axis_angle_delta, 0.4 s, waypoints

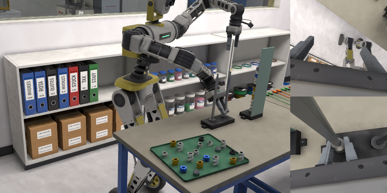R 492 8 58, 65 -17 -74, -26 -97 0, 25. L 378 317 332, 0 0 -100, 0 -100 0, 110. Base. Camera 1030 -1572 741, -51 78 -36, 83 56 4

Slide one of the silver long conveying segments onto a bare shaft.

right position: 0.0 0.0 -0.2; rotation: 0.73 0.68 -0.04 0.1; gripper: 3.6
left position: 0.0 0.0 0.1
base: 0.0 0.0 0.0
